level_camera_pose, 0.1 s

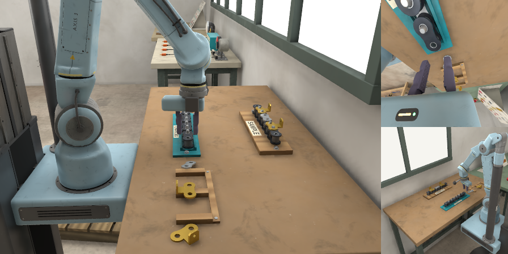R 6 349 784, 0 100 -9, 100 -1 -9, 30. Camera 422, 0 40 92, 100 0 0
R502587446500600491600499491030

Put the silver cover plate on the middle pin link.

R502589435500598481597495474034
